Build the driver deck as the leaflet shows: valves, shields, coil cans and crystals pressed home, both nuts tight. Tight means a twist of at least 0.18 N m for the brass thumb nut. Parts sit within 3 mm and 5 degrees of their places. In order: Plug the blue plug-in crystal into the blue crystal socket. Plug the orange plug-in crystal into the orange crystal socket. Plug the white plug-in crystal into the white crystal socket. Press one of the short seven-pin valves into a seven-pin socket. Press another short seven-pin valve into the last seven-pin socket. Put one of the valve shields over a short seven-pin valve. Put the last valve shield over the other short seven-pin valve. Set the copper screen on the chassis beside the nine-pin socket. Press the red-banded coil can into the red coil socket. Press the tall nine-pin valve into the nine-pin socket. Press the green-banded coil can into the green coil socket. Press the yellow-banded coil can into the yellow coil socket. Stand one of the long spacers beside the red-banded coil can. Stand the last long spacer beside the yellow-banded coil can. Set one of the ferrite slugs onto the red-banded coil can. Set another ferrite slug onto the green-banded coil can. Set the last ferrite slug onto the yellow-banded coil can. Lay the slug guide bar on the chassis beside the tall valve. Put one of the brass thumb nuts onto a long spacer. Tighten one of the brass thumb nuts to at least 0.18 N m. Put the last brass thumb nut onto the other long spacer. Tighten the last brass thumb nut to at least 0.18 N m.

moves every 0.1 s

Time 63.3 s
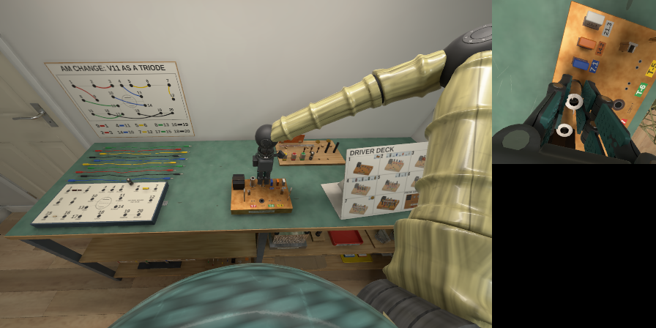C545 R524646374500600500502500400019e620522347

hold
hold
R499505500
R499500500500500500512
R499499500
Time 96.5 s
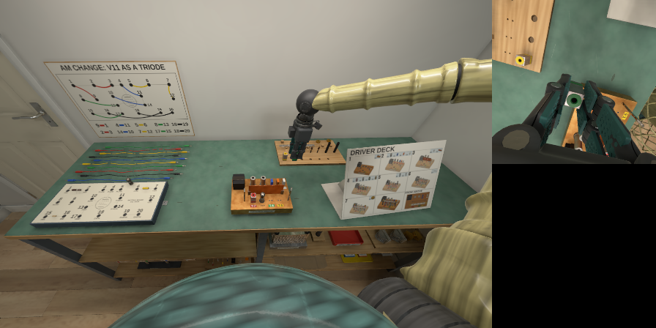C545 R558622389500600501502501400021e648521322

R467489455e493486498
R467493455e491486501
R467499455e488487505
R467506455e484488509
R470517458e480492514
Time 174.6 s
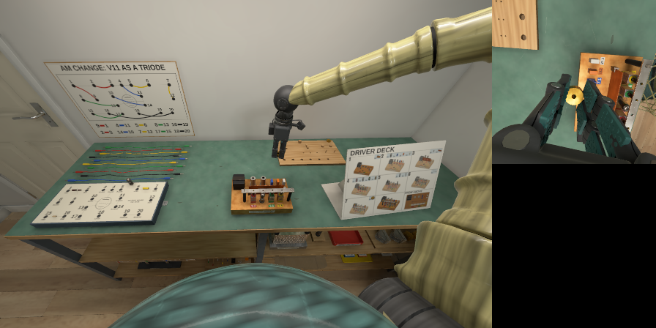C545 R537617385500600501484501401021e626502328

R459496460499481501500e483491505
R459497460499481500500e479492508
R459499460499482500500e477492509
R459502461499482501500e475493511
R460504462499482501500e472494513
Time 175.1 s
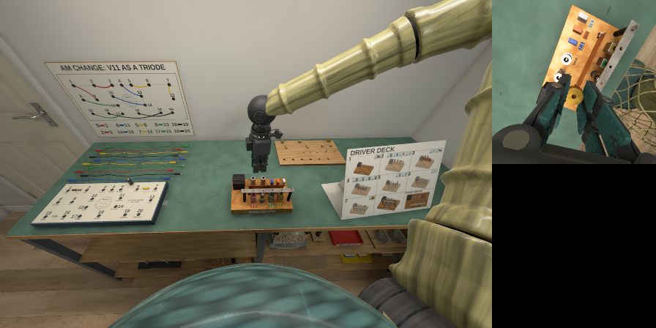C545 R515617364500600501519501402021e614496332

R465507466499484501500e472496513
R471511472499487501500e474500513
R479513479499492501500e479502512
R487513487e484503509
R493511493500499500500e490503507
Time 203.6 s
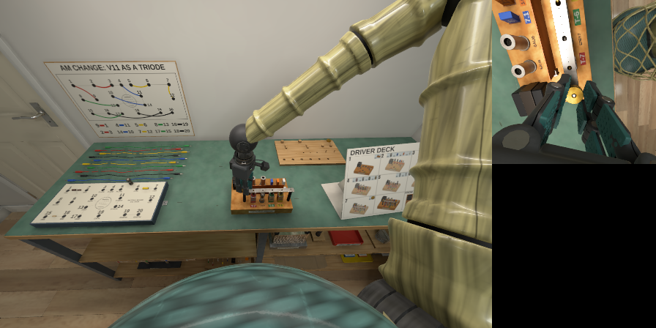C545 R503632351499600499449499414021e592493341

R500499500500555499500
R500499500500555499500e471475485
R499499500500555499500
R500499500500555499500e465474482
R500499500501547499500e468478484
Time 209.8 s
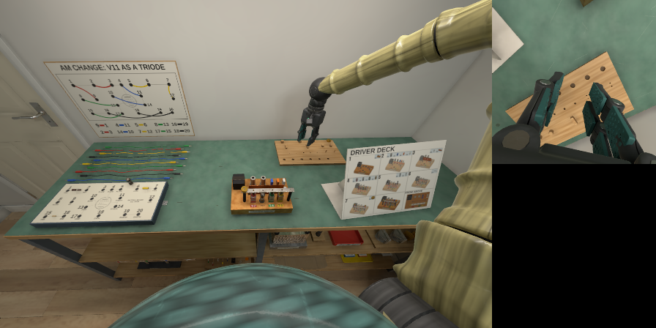C545 R579622418499600499429500570040e621496327

R539509536500484500500e519530511
R539509536500483500500e516530512
R539511535501483499500e513530513
R539512535501484499500e511530513
R538513535501484500500
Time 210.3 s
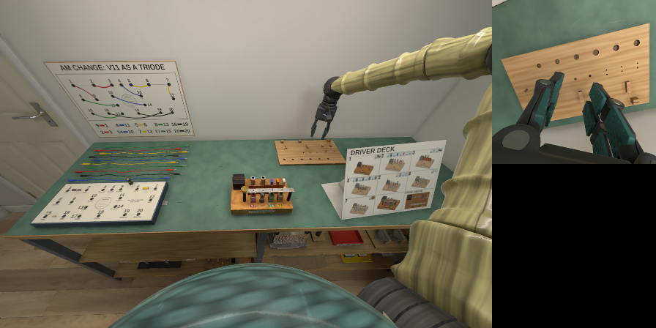C545 R599627436500600499412500547040e630514334

R538514535501484500500
R538515535501483500500
R537516534501483500500e500535518
R535520534501484499500e497538519
R535523533501484499500
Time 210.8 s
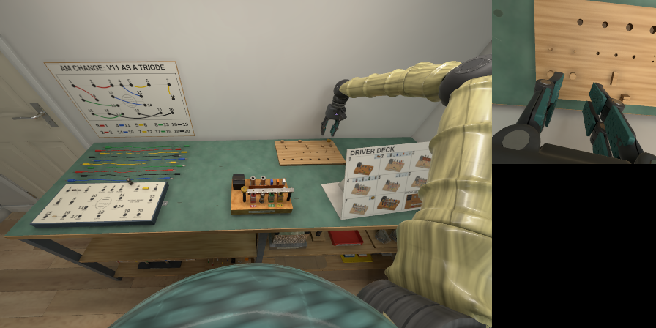C545 R623638456500600498401500515040e630534344

R531527530501484500500
R526530526502486500500
R518528518502491499500
R508522510
R500512504
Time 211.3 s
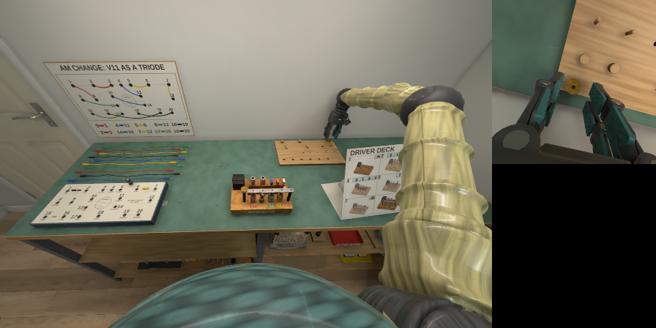C545 R634652466500600499400500498040e625552353

hold
hold
hold
hold
hold
hold
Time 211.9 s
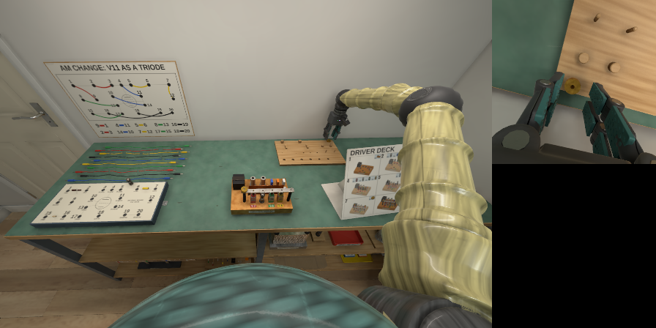C545 R634652466500600500400500498040e625553354

R499498500
hold
hold
R501506498
R502512497
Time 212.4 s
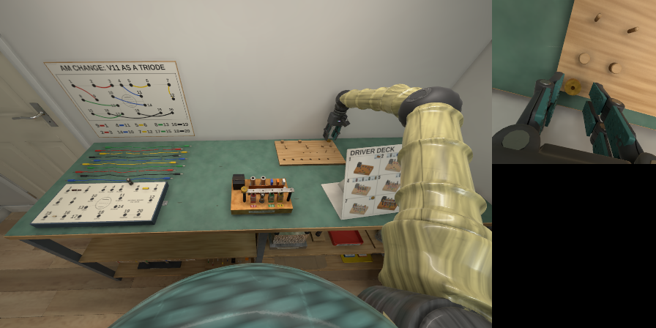C545 R634654466500600500400500498040e625553354

R502514498
R500513499
R499507499
R499501499
hold
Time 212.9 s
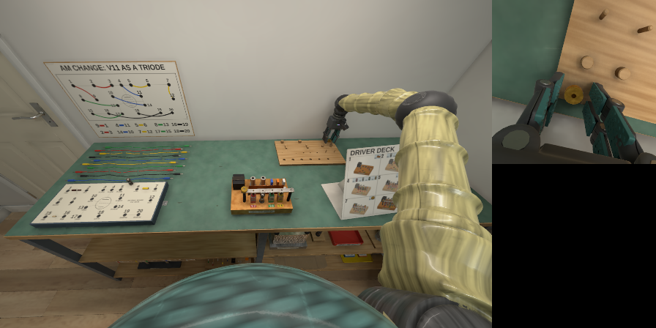C545 R635659466500600500400500498040e625556355

R500499499500500500460
R500499500
R499499500
hold
hold
hold
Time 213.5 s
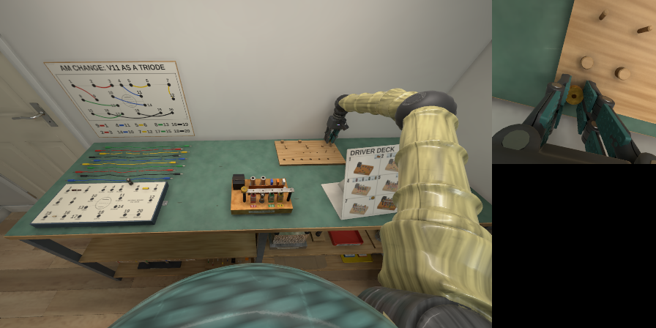C545 R635659466500600500400500498021e625556355

R499494499
R498484498
R494473492500497500500e511480488
R486465481500490500500
R480463472500485500500
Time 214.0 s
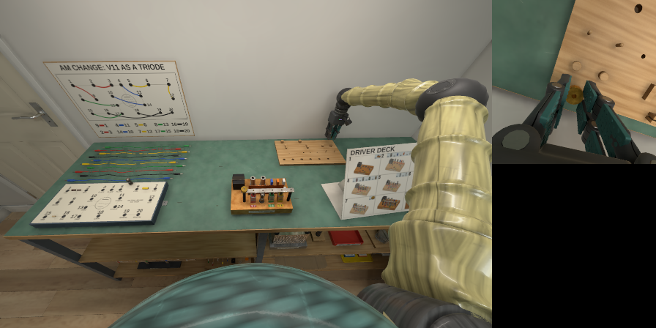C545 R630647460500600501401500488021e629547349

R475465466499482501500
R472471462498481501500
R471475461499481500500e523474470
R471477460499481500500
R470479458498481501500
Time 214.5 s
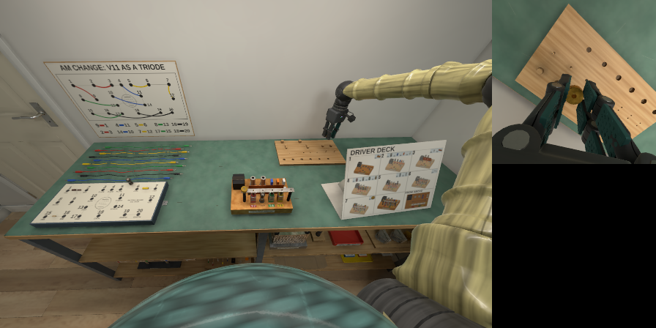C545 R615632440500600501411501454021e641529333

R469481458498481501500
R468483458499481500500e517488475
R468484458499481500500
R469485457499481501500
R468486457499481501500
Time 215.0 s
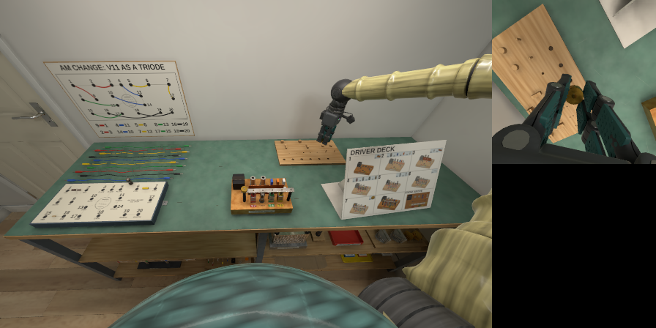C545 R600624419500600501430501428021e651522319

R468488457499481500500e512496482
R468489457498481500500e511498484
R468490457498481500500e509497485
R468491457499481500500e507497487
R467491456499481500500e507497488
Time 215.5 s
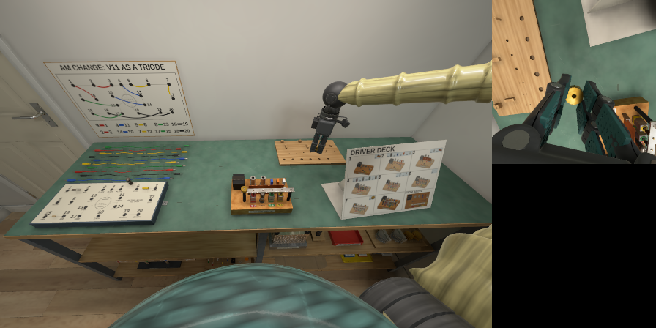C545 R583618396500600501460501408021e656519310

R467493456499481501500
R467494456499481501500
R467496456499481500500
R467498456499481500500e498496499
R467501457499481501500e498498501
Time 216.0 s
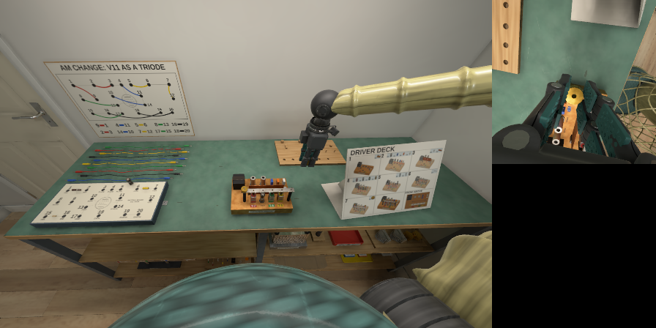C545 R564615370500600501498501400021e657516306

R468504458499481501500e494496505
R472507462499483500500e492495508
R477511469499486500500
R483513477499491501500
R490513486499496501500
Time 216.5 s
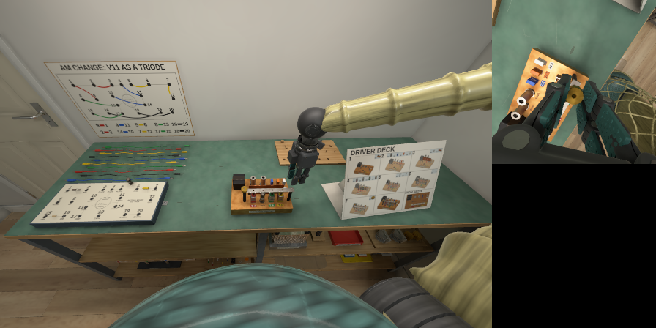C545 R551620353500600500523501403021e653514310

R495511494
R498508497
R499505499
hold
R499500500
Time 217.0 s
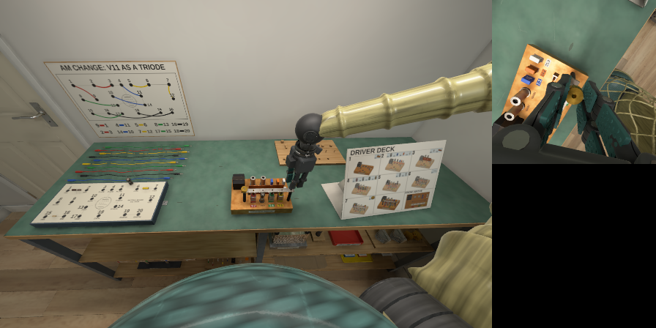C545 R550624352499600500523500403021e651514312

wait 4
R500500499
hold
hold
R500500500
hold
R500501500
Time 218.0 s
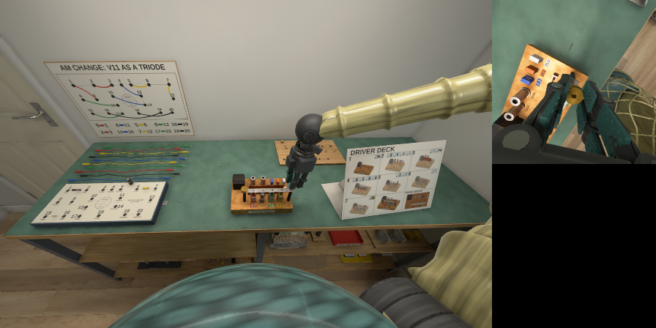C545 R551624352499600500523500403021e651514312

R498506501
R497511502
R498512502e496504508
R499510501501500500500e499505506
R500509500e499504505
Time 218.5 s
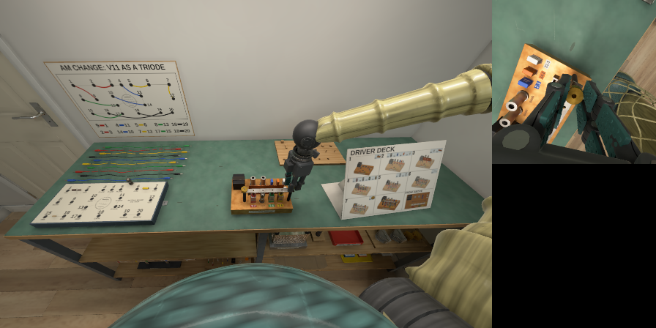C545 R550630353499600500523500403021e650515316

R500508500501503500500e498502504
R500505500500521500500e496497501
R500501500500540500500e494492500
R500500500500549500500e493490500
R500500500500552500500e492489500
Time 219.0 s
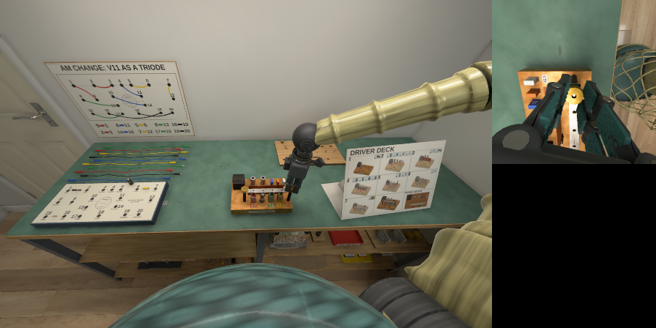C545 R550631353499600500473500404021e647513317

R500500500500552500500e492489499
R500500500500552500500e491488499
R500500500500553500500e490487499
R500500500500553500500e489486499
R500500500500552500500e488485499
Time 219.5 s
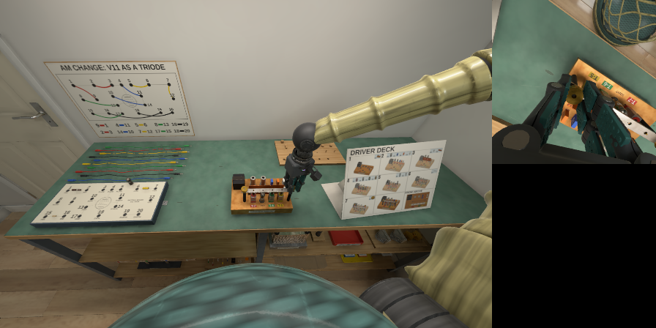C545 R550631353499600501405499470021e642506316

R500500500500552500500e487485500
R500500500500552500500e486484500
R500500500500552500500e485484499
R500500500500553500500e483483499
R500500500500553500500e481481499
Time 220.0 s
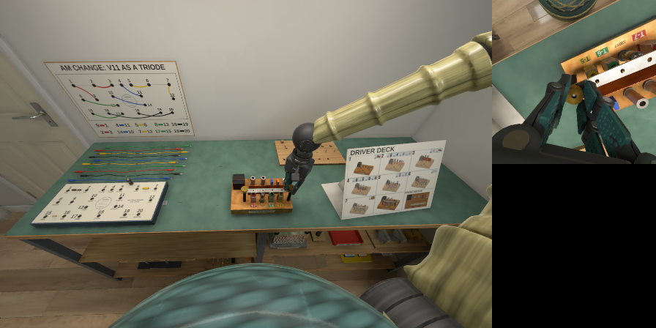C545 R550631353499600500430499571021e635497316

R500500501500546500500e482483499
R500500501500526500500
hold
hold
R500500500500500500500
hold
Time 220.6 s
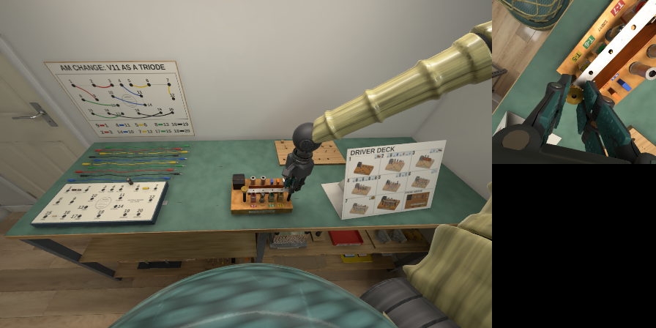C545 R550631353499600500457499590021e630492315

hold
hold
hold
R500500500500500500500
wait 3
R500500500500478500510e508508501
R500500500500457500500e516516502
R500500500500450500500e518520502
R500500500500448500500e517520502
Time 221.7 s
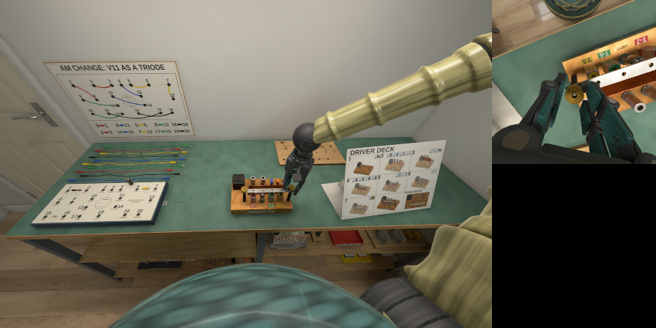C545 R550631353499600500418499558031e635497315

R499500500500448500500e516519502
R499500500500448500500e514517502
R500500500500448499500e512516501
R500500500500448500500
R499500499500448500500e511514501
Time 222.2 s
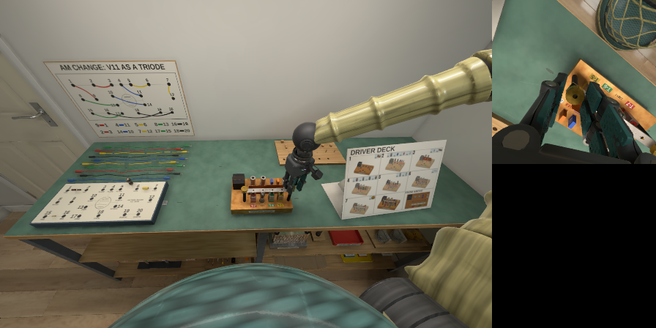C545 R550631353499600500411500454031e643506316

R499499499500447500500
R500500500500447500500e509513501
R499500500500448500500e509514501
R500500500500449500500
R499500500500449500500e508513501
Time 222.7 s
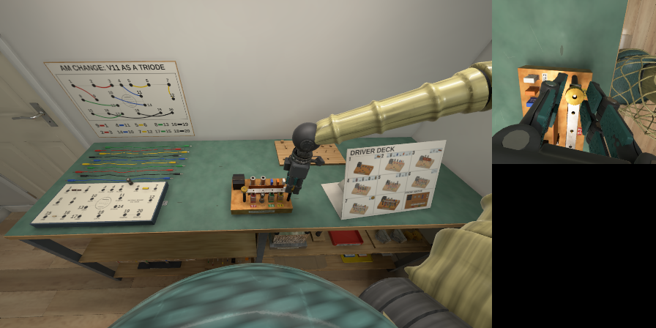C545 R550631353499600500490500401031e647513316

R499500499500450500500e512521501
R500500500500450500500e511519501
R500500500500450500500
R499500500500450500500e504508500
R499500499500450500500
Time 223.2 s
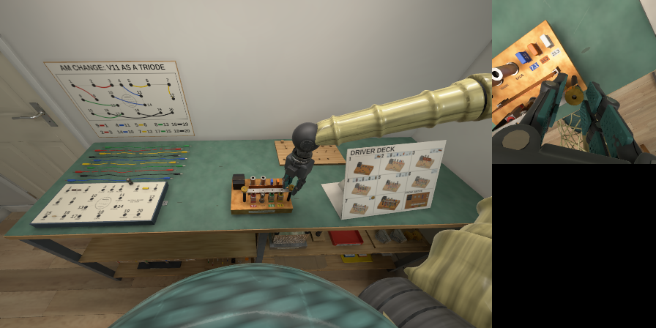C545 R550631353500600500575501434031e652521317

R500499499500450500500e505509500
R500499500500451500500
R500500500500451500500e503506500
R499500500500450500500e504508500
R499500500500450500500
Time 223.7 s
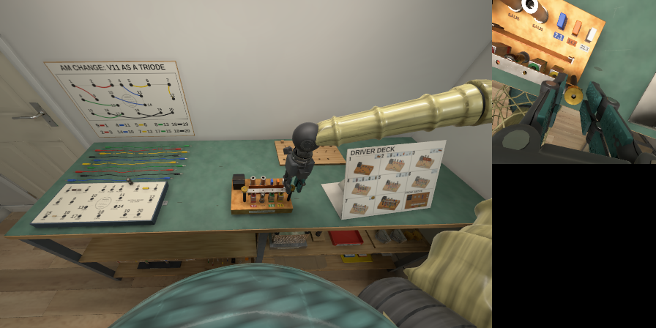C545 R550631353499600501597500523031e654525317

R500500500500450500500e503506500
R499500500500455500500
R499499499500473500500
R499499500500496500469
R500500500500522500500e500500500
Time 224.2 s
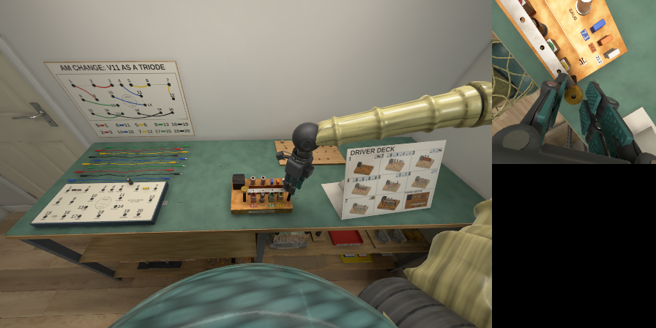C545 R550631353499600501578500563023e655526317

R500500500500542500500
R500500500500549500500e498496500
R500500500500550500500
R500500500500550500500e497494499
R500500500500550499500e496495501
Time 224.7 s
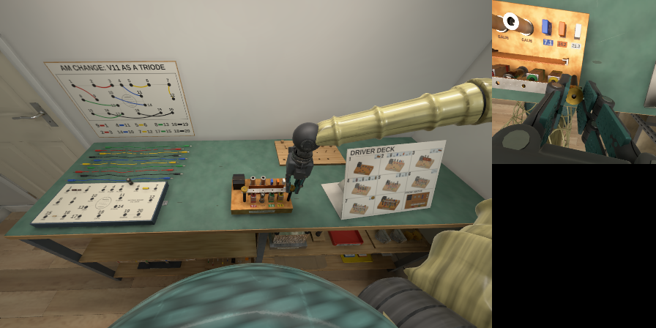C545 R550631353499600500597501476021e654524317

R499500500500550499500e490479500
R500500500500550500500e484471499
R500500500500550499500
R500500500500550499500e491486500
R500500500500550500500
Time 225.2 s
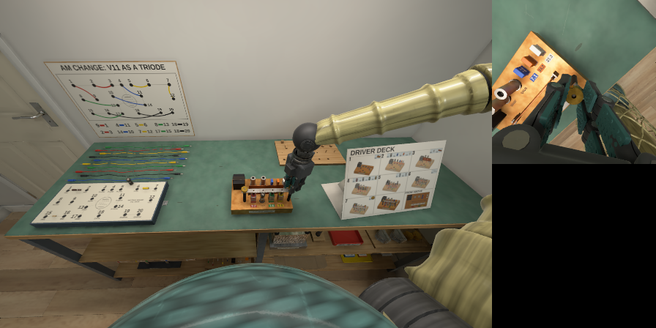C545 R550631353499600500537501407021e648514316

R500500500500551500500e491488500
R500500500500552499500e491488500
R500500500500552499500
R500500500500552500500e489486500
R499500500500553499500e490487501
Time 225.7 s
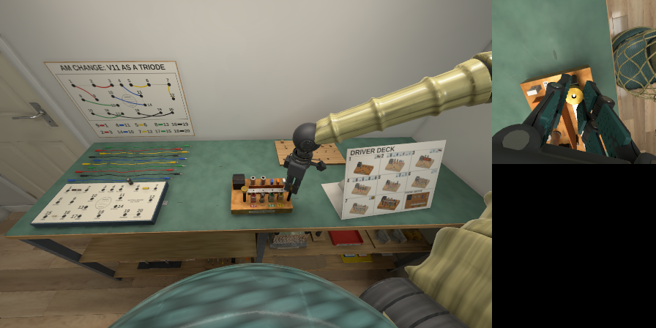C545 R550631353499600501452500413021e644507316

R500500500500553499500
R500499500500552500500e487484499
R499499500500552500500e486483499
R500499500500552500500e485483499
R500499500500552500500e484482498
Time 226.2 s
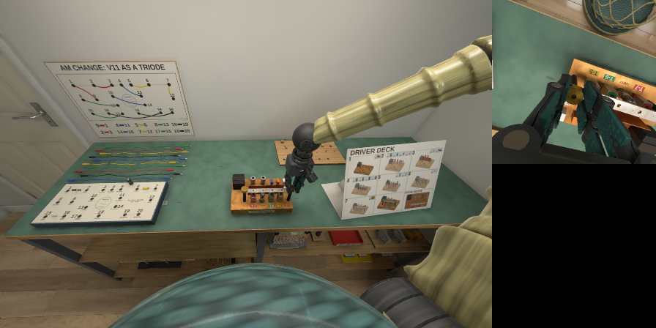C545 R550631353499600500400499503021e636499316

R499499500500553500500e481481499
R500499500500553500500e479480498
R500499500500553500500e477479498
R499499500500554499500e474477498
R500499500500542499500
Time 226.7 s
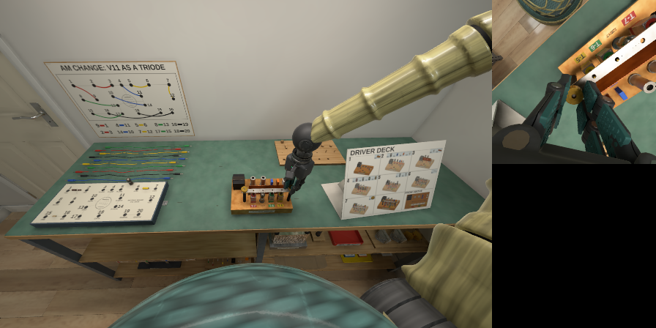C545 R550631353499600500448499585021e625487315

R500499500500520500500
hold
hold
R500499500500476500510e513511501
R499499500500453500500e525521502
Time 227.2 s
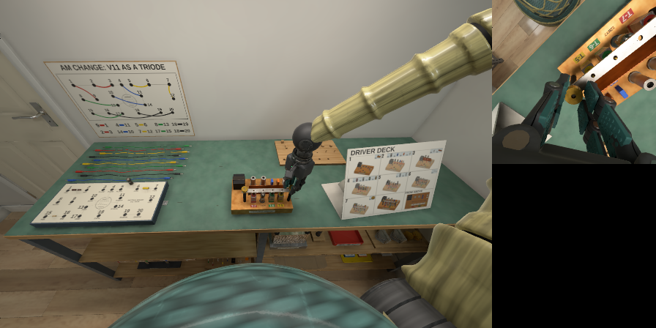C545 R550631353499600500436499577031e624487315

R500500500500447500500e527524502
R500501500500447500500e524523502
R499500500500447500500e521521502
R499499500500448500500e518519502
R500500500500448500500e516518502
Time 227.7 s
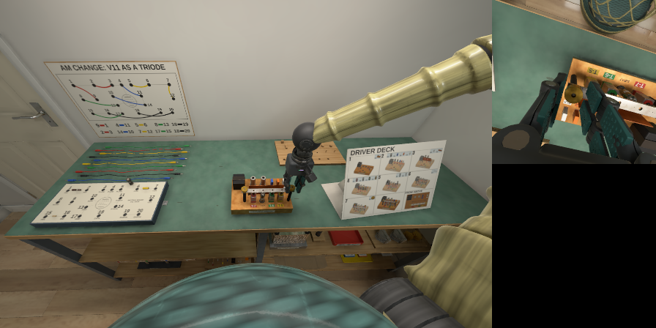C545 R550631353499600500401499488031e636499316

R500501500500448500500e515518502
R499500500500448500500e514517501
R499500499500448500500
R500500499500448500500e511514501
R499499500500448500500e512515501
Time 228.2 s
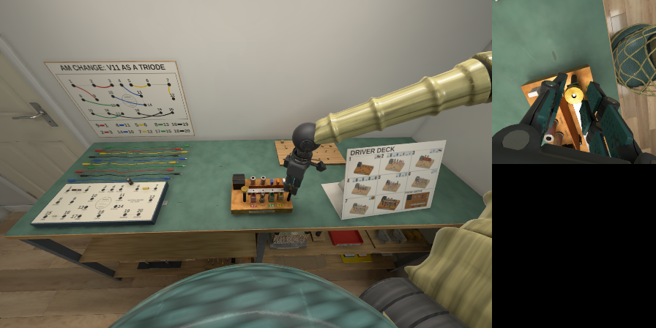C545 R550631353499600500448500415031e644507316

R500500500500448500500
R500500500500447500500e509513500
R499499500500448500500
R499500500500449500500e507512501
R500500500500450500500e512520501
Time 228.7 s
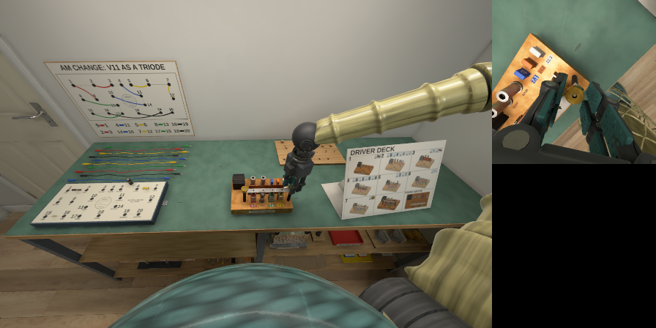C545 R550631353500600500542501409031e648514317

R500500499500451500500e512521501
R500500500500450500500
R499500500500450500500e506508500
R499499499500450500500
R500500499500450500500e505509500
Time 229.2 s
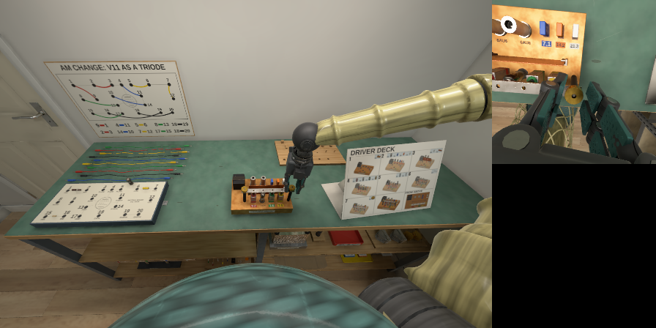C545 R550631353500600500598500482031e652521317

R500500500500450500500
R500500500500450500500e504508500
R499499500500451500500
R499500500500460500500
R499500500500479500500e502504500
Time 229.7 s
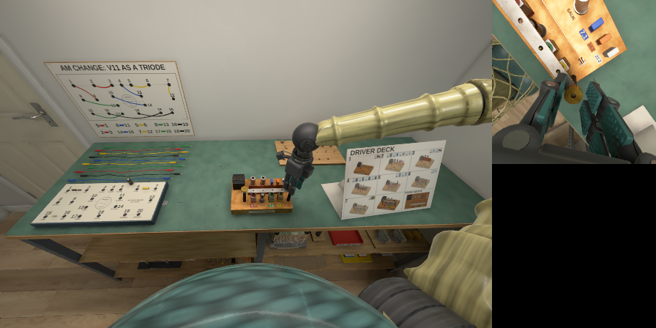C545 R550631353500600501574500568031e654524317

R499500500500504500469
R500500500500529500500
R500500500500545500500e498495500
R500500500500550500500
R500500500500550500500e491482499
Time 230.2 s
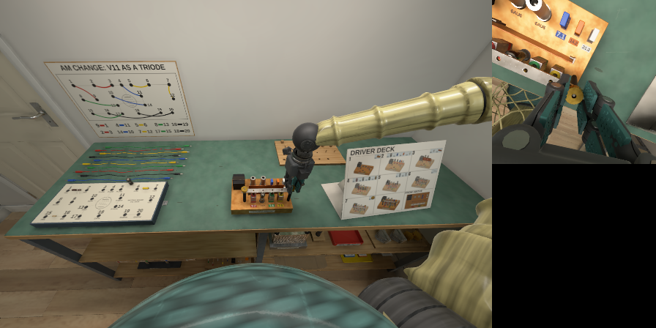C545 R550631353499600500600501509022e653523317

R500499500500550500500e485473498
R500499501500551499500
R500499500500550499500e490485500
R500499500500550500500
R500499500500551500500e492488500
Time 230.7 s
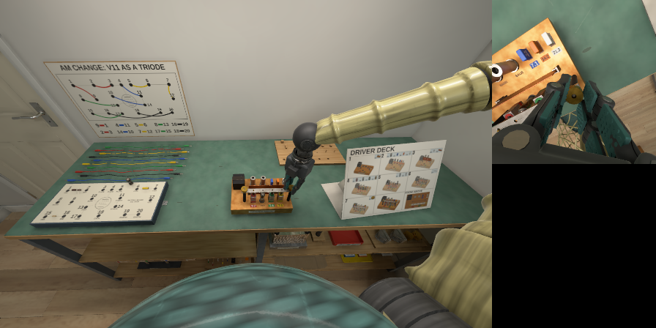C545 R550631353499600500564501424021e647513316

R500499500500552499500e491488500
R500499500500552499500
R500499500500552499500e489486500
R499499500500551499500e492491501
R499499500500548499500e496496501
